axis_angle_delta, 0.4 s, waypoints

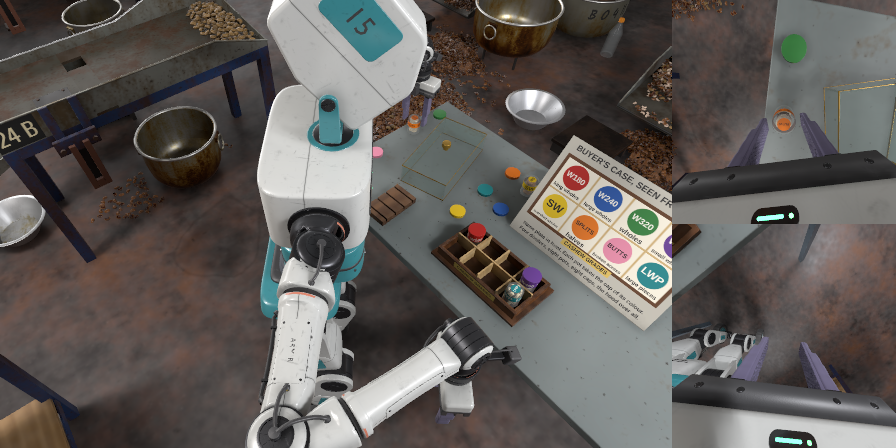R 291 -400 178, 0 0 -100, 0 -100 0, 57. L 296 588 56, 0 0 -100, 85 -53 0, 60. Base. Camera 137 -712 1109, -6 62 -78, 100 6 -3

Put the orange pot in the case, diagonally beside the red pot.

right position: 0.0 0.0 0.0
left position: 0.0 0.0 0.0; rotation: 0.82 -0.57 -0.03 0.3; gripper: 3.5
base: 0.0 0.0 0.0
